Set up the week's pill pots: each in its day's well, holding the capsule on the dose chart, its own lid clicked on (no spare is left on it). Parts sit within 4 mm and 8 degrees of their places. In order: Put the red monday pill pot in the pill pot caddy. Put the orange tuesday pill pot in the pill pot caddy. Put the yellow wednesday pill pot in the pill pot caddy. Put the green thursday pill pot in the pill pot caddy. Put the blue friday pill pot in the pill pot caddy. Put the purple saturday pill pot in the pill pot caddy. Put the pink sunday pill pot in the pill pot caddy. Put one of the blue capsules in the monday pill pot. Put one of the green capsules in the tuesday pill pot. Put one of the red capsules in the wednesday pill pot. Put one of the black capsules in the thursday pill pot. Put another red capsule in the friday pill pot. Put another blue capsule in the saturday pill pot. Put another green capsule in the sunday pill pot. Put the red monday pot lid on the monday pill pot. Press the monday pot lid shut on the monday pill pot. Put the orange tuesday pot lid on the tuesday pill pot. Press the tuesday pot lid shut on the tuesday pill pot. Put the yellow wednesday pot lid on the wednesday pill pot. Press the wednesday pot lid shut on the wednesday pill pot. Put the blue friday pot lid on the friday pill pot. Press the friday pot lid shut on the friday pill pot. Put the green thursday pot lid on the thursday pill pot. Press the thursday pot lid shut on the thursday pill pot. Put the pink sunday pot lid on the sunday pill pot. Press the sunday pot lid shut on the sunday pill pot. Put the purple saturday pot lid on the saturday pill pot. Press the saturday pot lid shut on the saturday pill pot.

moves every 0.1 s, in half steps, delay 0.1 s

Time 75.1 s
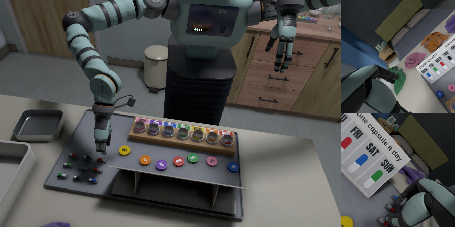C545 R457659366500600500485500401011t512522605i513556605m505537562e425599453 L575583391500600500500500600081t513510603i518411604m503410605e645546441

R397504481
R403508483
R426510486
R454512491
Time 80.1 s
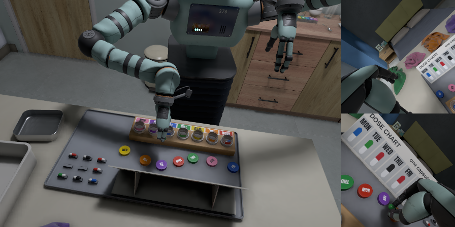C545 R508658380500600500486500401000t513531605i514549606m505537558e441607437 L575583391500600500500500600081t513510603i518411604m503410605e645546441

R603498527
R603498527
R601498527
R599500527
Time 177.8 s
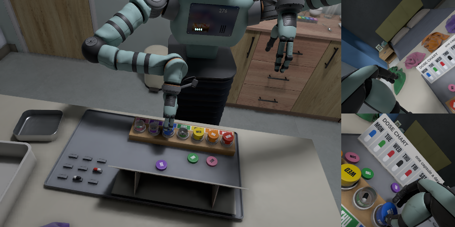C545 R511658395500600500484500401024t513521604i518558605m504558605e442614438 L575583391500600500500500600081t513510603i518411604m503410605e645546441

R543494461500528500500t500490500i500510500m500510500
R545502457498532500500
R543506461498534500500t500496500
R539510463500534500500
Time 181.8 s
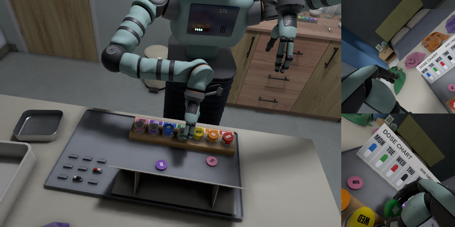C545 R527656387500600499476499403034t513517604i518562605m503564605e461614427 L575583391500600500500500600081t513510603i518411604m503410605e645546441

R481510539502486500500
R493506522
R498502508
hold
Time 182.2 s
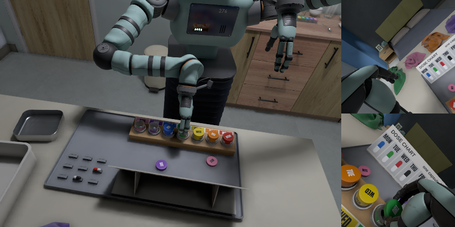C545 R524658394500600500485500401034t513517604i518562605m503564605e453615431 L575583391500600500500500600081t513510603i518411604m503410605e645546441

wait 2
R500496502
hold
R500494502
hold
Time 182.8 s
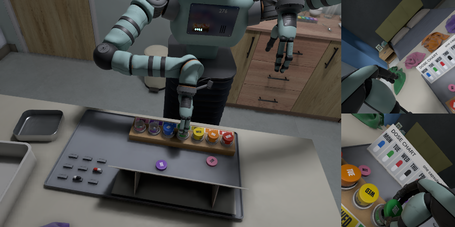C545 R524658394500600500485500401034t513517604i518562605m503564605e453615431 L575583391500600500500500600081t513510603i518411604m503410605e645546441

hold
hold
R500502498512498500500
R500508494526498497500
R500508494532500495500
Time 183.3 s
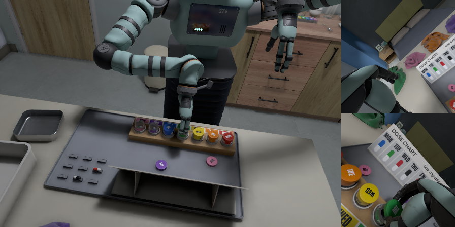C545 R524658393500600504485504401034t513517604i518562605m503564605e453614431 L575583391500600500500500600081t513510603i518411604m503410605e645546441

R500506496528500495500
R500504502516500498500
R500502508
R500500510488500502500
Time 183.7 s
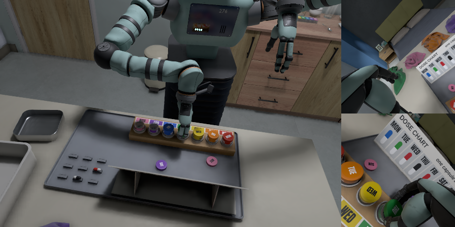C545 R524661393503597523486524404034t513517604i518562605m503564605e454613430 L575583390500600500500500600081t513510603i518411604m503410605e645546441

R500502510474500503500
R500504508468500503500
R500502506470500505500
R502502504482500502500
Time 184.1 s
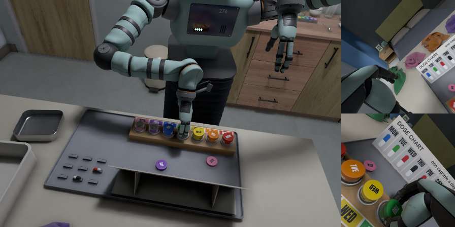C545 R524662394501600508486508401034t513517604i518562605m503564605e453616431 L575583391500600500500500600081t513510603i518411604m503410605e645546441

R502500500
hold
R500498502
hold
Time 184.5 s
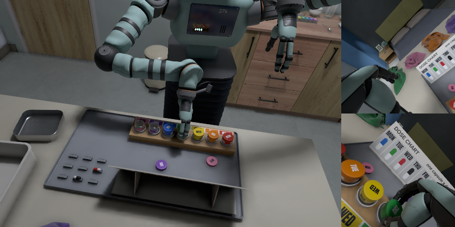C545 R524662393500600500486500401034t513517604i518562605m503564605e453617432 L575583391500600500500500600081t513510603i518411604m503410605e645546441

Rt501511498i499492498
hold
Rt501508499i499495499m500497500
Rt500502500i500499500m500499500
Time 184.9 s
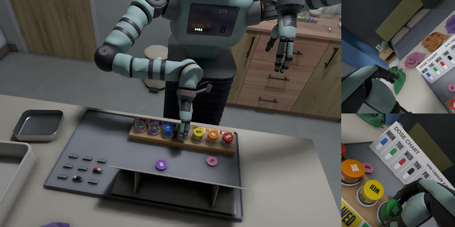C545 R524662394500600500486500401034t513517604i518562605m503564605e453617432 L575583391500600500500500600081t513510603i518411604m503410605e645546441

Rt500499500i501501500m500501500
Rt500499500i501501500m500502500
Rt500499500i500502500m500502500
Rt500499500
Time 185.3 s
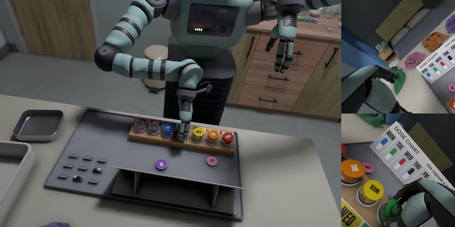C545 R524662394500600500486500401037t512515604i519563605m503565605e453617432 L575583391500600500500500600081t513510603i518411604m503410605e645546441

R500494502
R500484502m500499500
R500478502t500504500i499497500m500497500
R498480502t500509500i499491500m500491500
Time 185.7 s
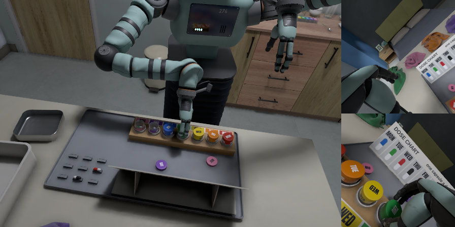C545 R524661394500600500486500401039t512514604i518565605m503566605e453617432 L575583391500600500500500600081t513510603i518411604m503410605e645546441

R496486502t500503500i500496500m500496500
Rt501505500i500497500
R500498502t500501500i500498500m500498500
R500502502t500504500i500496500m500495500
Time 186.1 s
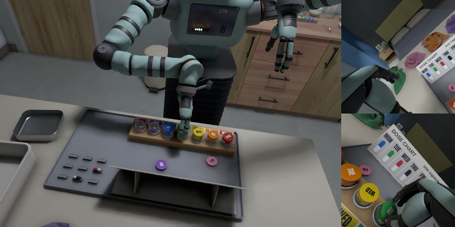C545 R523659394500600500486500401028t513520604i518559605m503560605e453615431 L575583391500600500500500600081t513510603i518411604m503410605e645546441

R500502502t500504500i500496500
R500506502t500501500i500499500m500499500
R500510502t500505499i500497499m500499499
R500512502t500501500i500499500m500498500
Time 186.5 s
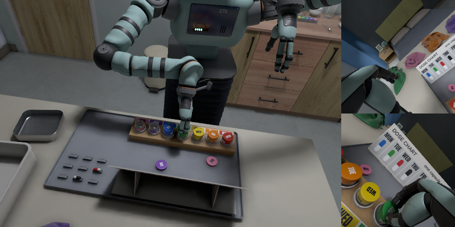C545 R524660394500600500486500401020t513523604i518555605m503556605e453616432 L575583391500600500500500600081t513510603i518411604m503410605e645546441

R500518502t500503499i500498500m500499500
R498522502t501508498i500496499m500498500
R498524502t501512497i500493498m500497499
R498526502
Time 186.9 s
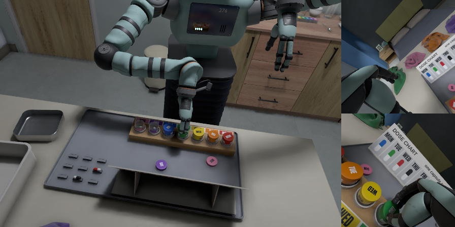C545 R524661394501600499486499401019t512524604i518555605m503555605e453617432 L575583391500600500500500600081t513510603i518411604m503410605e645546441

R498522500t501511498
R498502498t501505499i500499500m500500501
R496486496t501498501i500506502m500503501
R498484498t500492502i500509502m500505501
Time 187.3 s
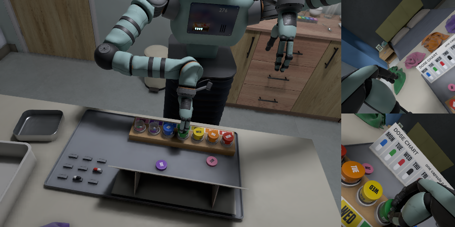C545 R524661394501600501486501401009t512529603i518548603m503553604e453617432 L575583391500600500500500600081t513510603i518411604m503410605e645546440

R500488504
hold
R500494506i500502500
hold
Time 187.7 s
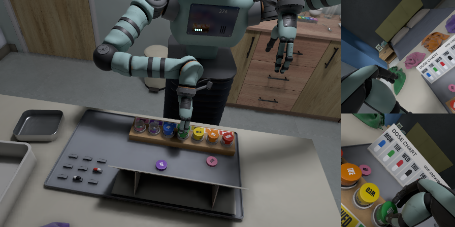C545 R524659394500600500486500401022t512522605i518557605m503557605e453616431 L575583391500600500500500600081t513510603i518411604m503410605e645546441

hold
hold
R500498500
hold
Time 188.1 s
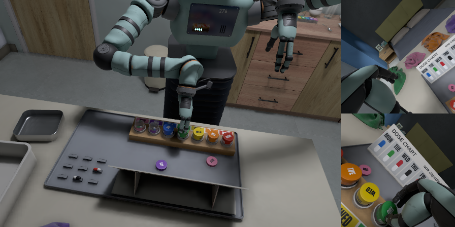C545 R523659393500600500486500401024t512521605i518558605m503557605e453616432 L575583390500600500500500600081t513510603i518411604m503410605e645546441

R500498502
hold
hold
R504490498500502500500
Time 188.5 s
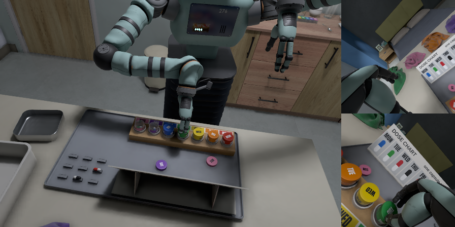C545 R523659393500600500486500401024t512521605i518558605m503557605e453616432 L575583391500600500500500600081t513510603i518411604m503410605e645546441

R510478494500506500500
R524480481500514500500t500494500i500505500m500506500
R543488465500522500500t500489500i500511500m500511500
R551498457500528502500
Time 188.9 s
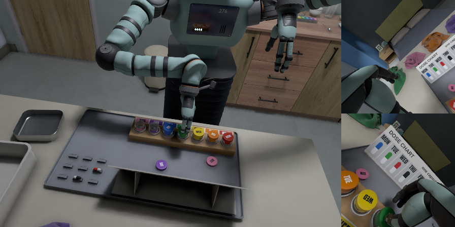C545 R526656391501600500480500402026t512520605i518559605m503559605e457615429 L575583391500600500500500600081t513510603i518411604m503410605e645546441

R551506457500532500500
R549510459498532500500i500502500
R545510459498532500500
R547516459498532500500
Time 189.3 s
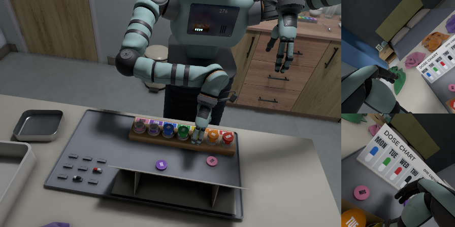C545 R537658381500600501458501409045t512511605i518569605m503568605e475615423 L575583390500600500500500600081t513510603i518411604m503410605e645546441

R549524457498532500500
R541526465498524498500
R525528479498514498500
R510520490498508500500
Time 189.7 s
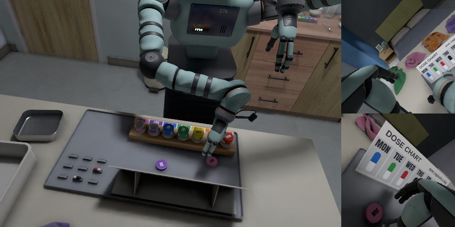C545 R548663371500600501438501421045t512511605i518569605m503568605e494615422 L575583391500600500500500600081t513510603i518411604m503410605e645546441

R502506498
hold
hold
hold
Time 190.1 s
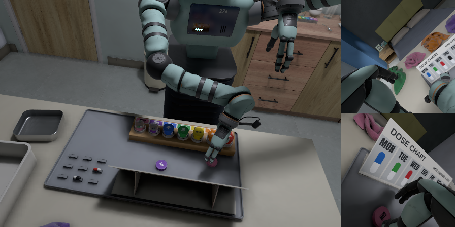C545 R549666370500600500436500423045t512511605i518569605m503568605e498615422 L575583391500600500500500600081t513510603i518411604m503410605e645546441

hold
hold
R496496504
hold
R498496504
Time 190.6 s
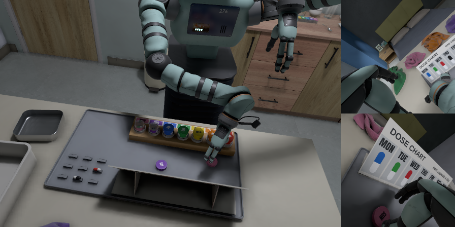C545 R549666370500600500436500423045t512511605i518569605m503568605e498616422 L575583391500600500500500600081t513510603i518411604m503410605e645546441

hold
hold
R500518506
R502538508
R500538506
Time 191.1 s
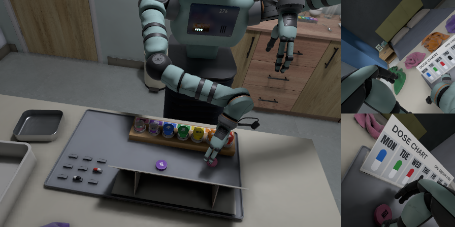C545 R549669370500600500436500423045t512511605i518569605m503568605e498616423 L575583391500600500500500600081t513510603i518411604m503410605e645546441

R498530502t500504500i500497500m500497500
R498522502t500506500i500495500m500495500
R498512504i500495500
Rt500505500i500495500m500495500
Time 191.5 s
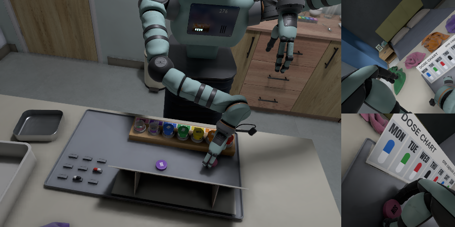C545 R550676371500600500436500423038t512514605i518565605m503565605e500620424 L575583391500600500500500600081t513510603i518411604m503410605e645546441

R498498502t500499500i500498500m500495500
Rt500504499i500498500m500499500
Rt501509498i500496499
Rt501514497i500493499m500498499
